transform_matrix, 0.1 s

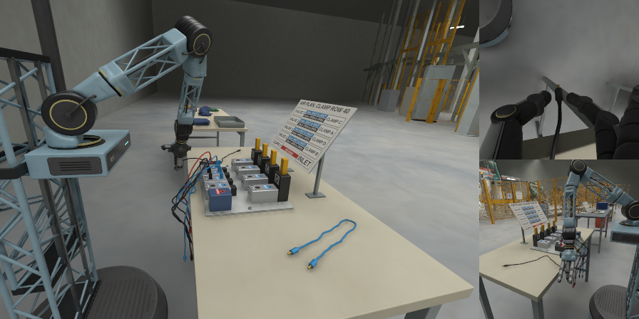R 362 473 822, -16 37 -91, -15 91 40, 26, tips 0 -26 176, 30 124 158, 0 23 178, -30 123 158. Base. Camera 417 -839 1309, 24 92 -32, 97 -23 5
matrix: -0.975 -0.152 -0.162 0.362 -0.203 0.905 0.373 0.473 0.090 0.396 -0.914 0.822; gripper: 0.026; thumb: 0.000 -0.026 0.176; index: 0.030 0.124 0.158; middle: 0.000 0.023 0.178; ring: -0.030 0.123 0.158
base: 0.000 0.000 0.000

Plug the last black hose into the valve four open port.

matrix: -0.975 -0.151 -0.162 0.363 -0.203 0.905 0.373 0.474 0.090 0.397 -0.913 0.821; gripper: 0.025; thumb: 0.000 -0.025 0.176; index: 0.030 0.125 0.157; ring: -0.030 0.125 0.157
